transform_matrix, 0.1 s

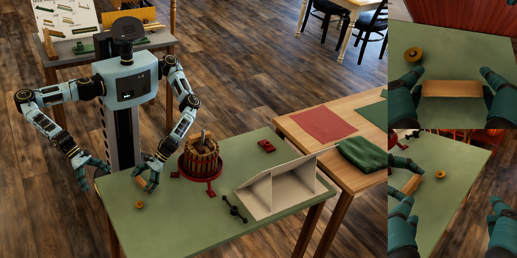R 481 -379 867, 69 32 -65, 43 -90 0, 112, tips 19 -70 129, 19 70 129, -19 70 129, -19 -70 129. L 531 -191 785, 6 -74 -67, -100 -8 0, 92, tips 19 53 131, 19 -55 132, -19 -59 131, -19 59 131. Base. Camera 1607 -719 2046, -63 47 -62, 57 82 5
right matrix: 0.589 0.427 0.686 0.481 0.277 -0.904 0.325 -0.379 0.759 -0.001 -0.651 0.867; gripper: 0.112; thumb: 0.019 -0.070 0.129; index: 0.019 0.070 0.129; middle: -0.019 0.070 0.129; ring: -0.019 -0.070 0.129
left matrix: 0.056 -0.997 0.056 0.531 -0.670 -0.080 -0.738 -0.191 0.740 0.004 -0.673 0.785; gripper: 0.092; thumb: 0.019 0.053 0.131; index: 0.019 -0.055 0.132; middle: -0.019 -0.059 0.131; ring: -0.019 0.059 0.131
base: 0.000 0.000 0.000

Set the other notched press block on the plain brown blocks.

right matrix: 0.589 0.427 0.686 0.481 0.278 -0.904 0.324 -0.379 0.759 0.000 -0.651 0.867; index: 0.019 0.069 0.129; middle: -0.019 0.070 0.128
left matrix: 0.056 -0.997 0.056 0.531 -0.670 -0.079 -0.738 -0.191 0.740 0.004 -0.672 0.784; gripper: 0.079; thumb: 0.019 0.049 0.133; index: 0.019 -0.046 0.134; middle: -0.019 -0.045 0.134; ring: -0.019 0.045 0.134
